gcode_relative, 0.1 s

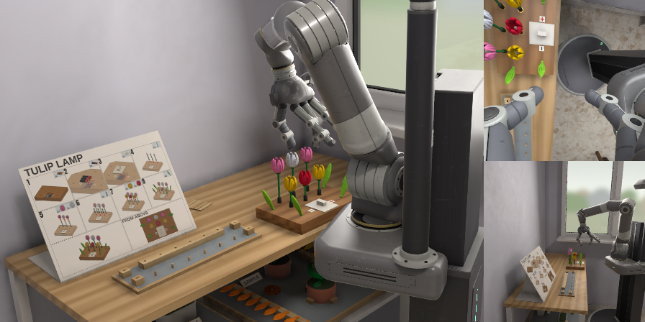R 318 -173 1066, -20 -7 -98, -93 32 17, 60, tips 0 -43 176, 30 125 157, 0 41 178, -30 125 157. Base. Camera -342 1381 1608, 45 -83 -33, -89 -46 -6

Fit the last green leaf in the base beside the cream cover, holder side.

M2
